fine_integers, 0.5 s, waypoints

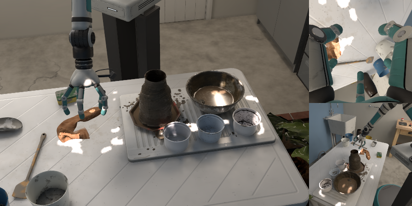R 580 351 170, 37 26 -89, 93 -12 35, 116, tips 0 -66 147, 63 -20 146, 39 53 146, -39 53 147, -62 -21 147. Camera 1215 1132 1051, -60 -45 -66, -59 81 -2
57974,35127,16959,21910,20463,7029,11613,0,-6590,14656,6256,-2014,14645,3914,5330,14642,-3906,5341,14661,-6247,-2055,14662

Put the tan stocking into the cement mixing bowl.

54314,20576,12484,22389,17852,8542,11651,0,-6607,14654,6292,-2017,14644,3900,5297,14643,-3970,5432,14649,-6318,-2079,14652
